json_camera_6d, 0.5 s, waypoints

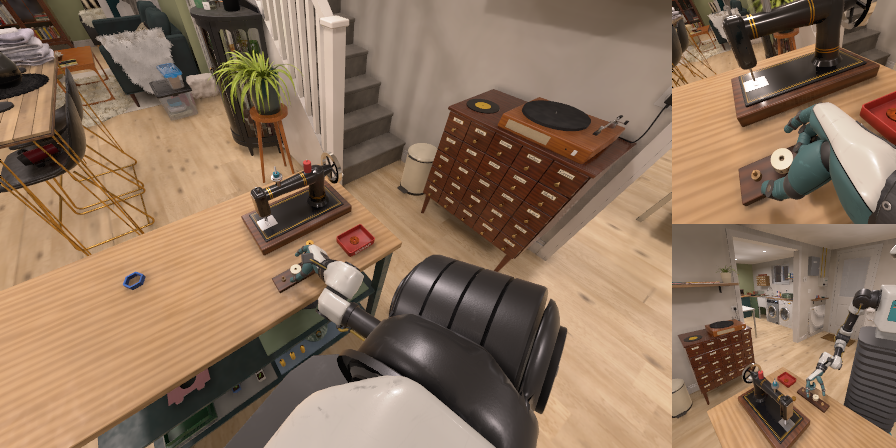R -121 127 786, -71 42 56, 6 -76 65, 50, tips 15 3 125, 15 92 126, 6 44 74, -10 40 66, -21 39 60. Base. Head -49 49. Camera 732, 0 -66 -75
{"arm": {"position": [-0.121, 0.127, 0.786], "rotation": [-0.699, -0.500, -0.511, 0.062, -0.755, 0.653], "gripper": 0.050, "thumb": [0.015, 0.003, 0.125], "index": [0.015, 0.092, 0.126], "middle": [0.006, 0.044, 0.074], "ring": [-0.010, 0.040, 0.066], "little": [-0.021, 0.039, 0.060]}, "base": [0.000, 0.000, 0.000], "head": [-0.859, 0.851]}

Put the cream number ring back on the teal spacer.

{"arm": {"position": [-0.120, 0.138, 0.800], "rotation": [-0.699, -0.499, -0.512, 0.062, -0.755, 0.652], "gripper": 0.027, "thumb": [0.015, 0.019, 0.125], "index": [0.015, 0.074, 0.126], "middle": [0.006, 0.044, 0.074], "ring": [-0.010, 0.040, 0.066], "little": [-0.021, 0.039, 0.060]}, "base": [0.000, 0.000, 0.000], "head": [-0.858, 0.851]}
